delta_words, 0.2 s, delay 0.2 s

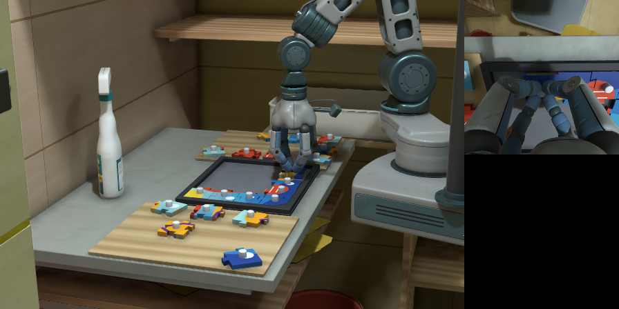R 135 567 1712, 1 100 0, -89 1 -45, 9, tips 0 -14 157, 13 0 157, 0 14 157, -15 0 157. Base. Camera 614, 0 30 95, 100 2 0

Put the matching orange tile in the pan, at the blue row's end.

R down 11 tipaway 0 close 9t500507496i490501495m502487493r512501494
